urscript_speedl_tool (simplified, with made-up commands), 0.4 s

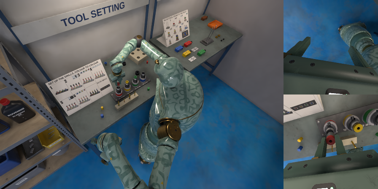R -126 903 702, -1 100 1, 78 0 62, 24. L -96 827 164, 0 100 0, 50 0 86, 110. Base. Camera 1069, 6 83 56, 100 -7 0

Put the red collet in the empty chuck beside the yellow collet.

right: speedl(in_tool([0.000, -0.003, 0.022, 0.02, -0.02, 0.00]), a=5)
right: rq_move(222)
left: speedl(in_tool([0.000, 0.000, 0.000, 0.00, 0.00, 0.00]), a=5)
left: rq_move(0)
set_base([0.000, 0.000, 0.000])
